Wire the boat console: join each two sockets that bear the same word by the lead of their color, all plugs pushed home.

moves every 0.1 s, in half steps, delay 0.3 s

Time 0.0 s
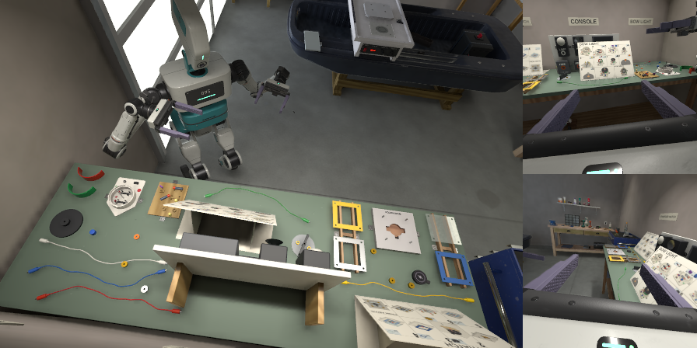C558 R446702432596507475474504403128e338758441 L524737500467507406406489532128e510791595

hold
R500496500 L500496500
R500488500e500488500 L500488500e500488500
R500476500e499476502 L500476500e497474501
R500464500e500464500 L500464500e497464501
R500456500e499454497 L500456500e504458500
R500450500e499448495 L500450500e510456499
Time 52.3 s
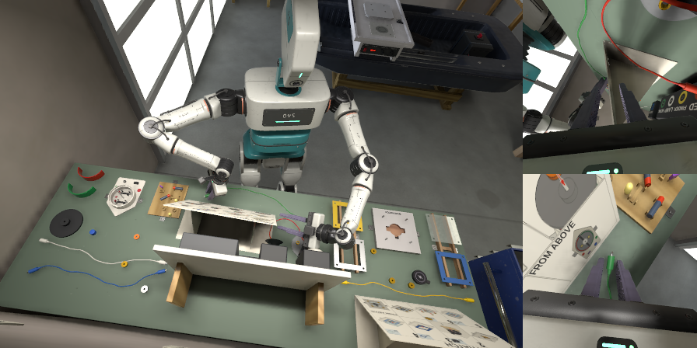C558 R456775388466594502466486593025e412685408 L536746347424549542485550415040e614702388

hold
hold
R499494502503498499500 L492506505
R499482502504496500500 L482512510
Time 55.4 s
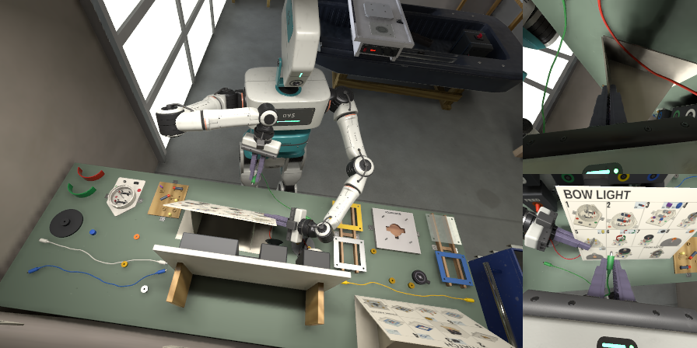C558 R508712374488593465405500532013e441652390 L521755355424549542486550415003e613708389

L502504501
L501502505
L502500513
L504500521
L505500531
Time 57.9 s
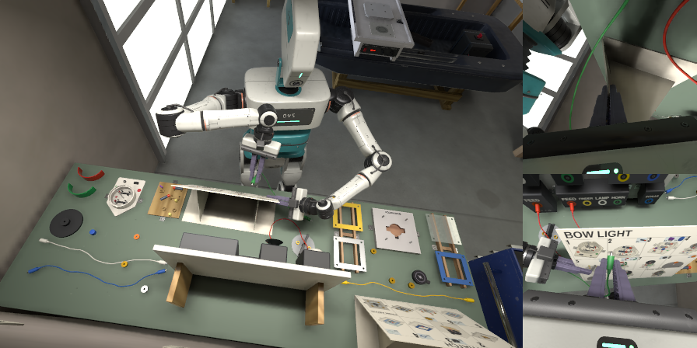C558 R508712374488593465405500532013e441653390 L524755378424550541487550414007e633708397

L500500500500500500500
hold
hold
L510496492501498498500
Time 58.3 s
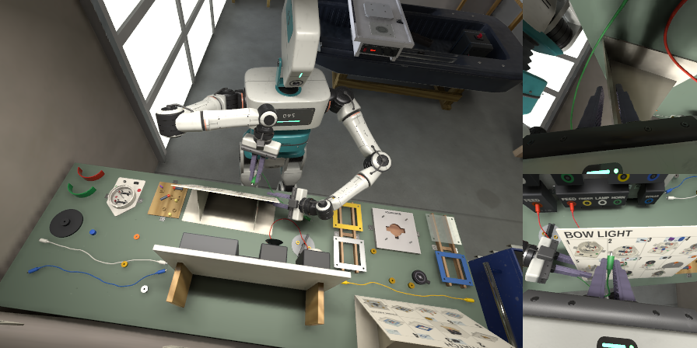C558 R508712374488593465405500532013e441653389 L524755378424550542486550415026e633709397

L521490485499496497500
L531480479
L541476478
L546478481497504498500
L550482486492510493500
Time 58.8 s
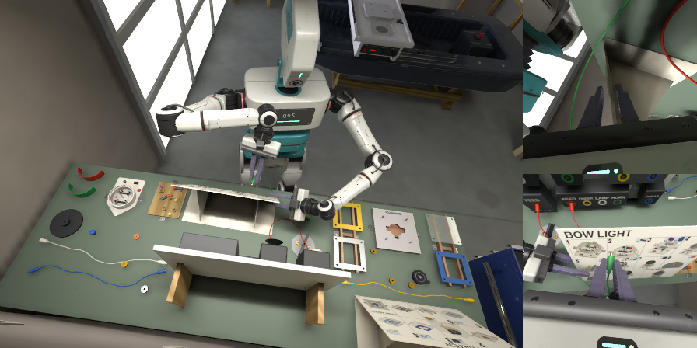C558 R508712374488593465405500532013e441653389 L527754376424551540488550414026e635706397

L551494496486520489500
L553506502481526486500
L556512504476530481500
L562512505471532478500
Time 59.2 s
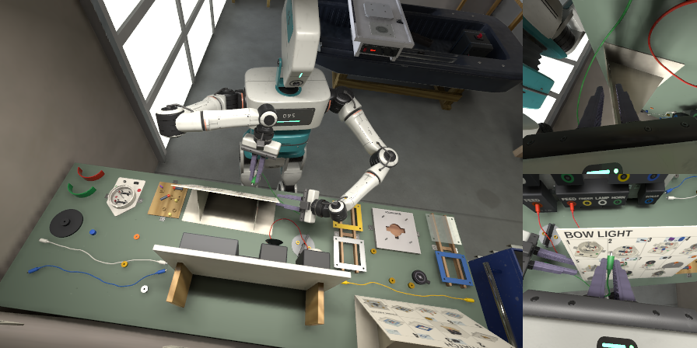C558 R508712374488593465405500532013e441653389 L538749372428555542485547413026e638701398

L563514503470534477500
L563516501468532476500
L559516496466530475500
L555516494464528474500
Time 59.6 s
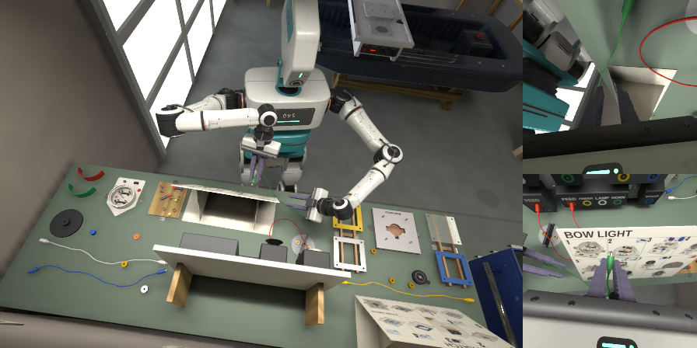C558 R508712374488593465405500532013e441653389 L551752373447573544470532410026e639694397

L550518491463526475500
L545520488464522474500e507464504
L540520484463518473500e502462504
Re501500503 L534520483462516470500e496468500
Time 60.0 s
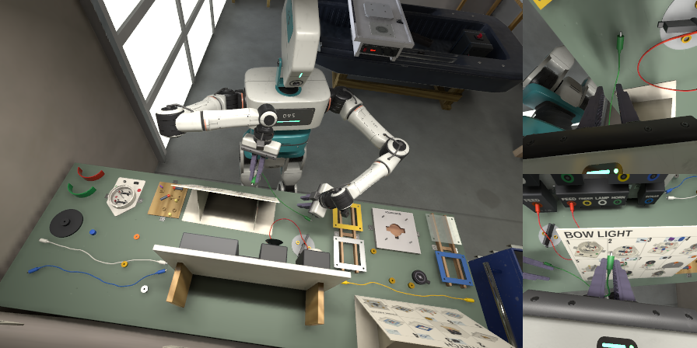C558 R508712374488593465405500532013e441653389 L564755372472591531455516412026e642686398

L525520482463512468500
L517516480463508468500
L510516480465504465500
L502508478467500461500
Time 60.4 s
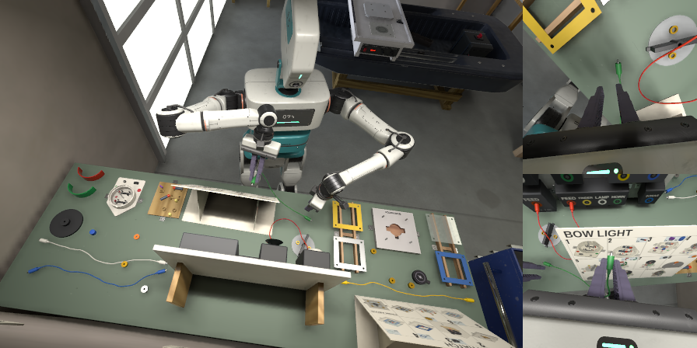C558 R508712374488593465405500532013e441652390 L572760369496600506445503417026e640679398

L494506480471494459500
L488504481475492459500
L490504485482494468500
L494504491489494479500
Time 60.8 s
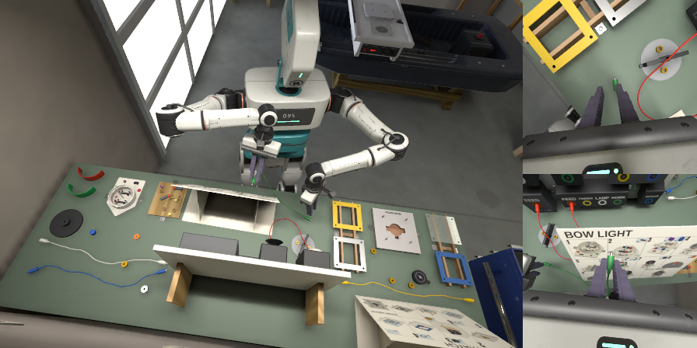C558 R508712374488593465405500532013e441652390 L574763365524595481443498418026e625675390

L498504496495496490500
hold
L499500502
hold
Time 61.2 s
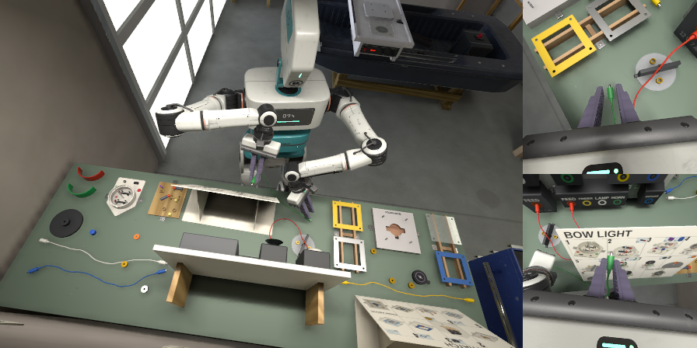C558 R508712374488593465405500532013e441652390 L572763362544585472447499415026e610676386

L500502500
L501514503503502499500
L501530503
L500542504500502500500
L500548504500504500500
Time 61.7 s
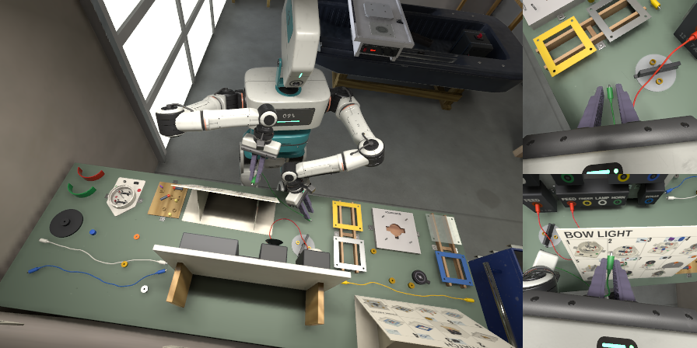C558 R508712374488593465405500532013e441652390 L572764362545585472447500415026e610677386

L501538503
L500522500
L500512500
L500508500
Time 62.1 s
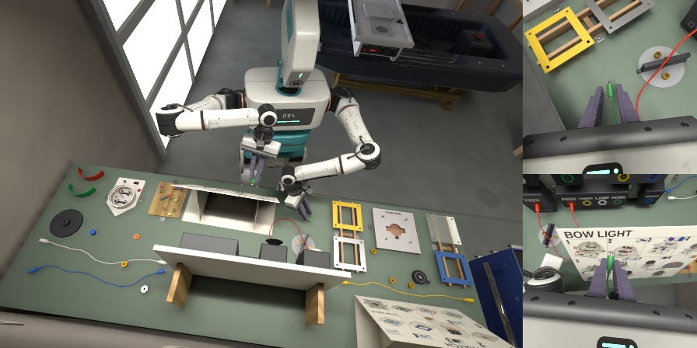C558 R508712374488593465405500532013e441652390 L572773363545585472445501416026e609683385

hold
hold
L500502500500500500474
hold
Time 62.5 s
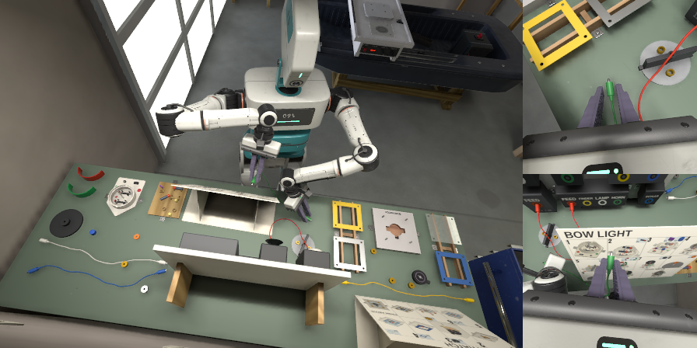C558 R508712374488593465405500532013e441652390 L572775363545585471445501416026e608684385

hold
L500502500502500501500
hold
hold
hold
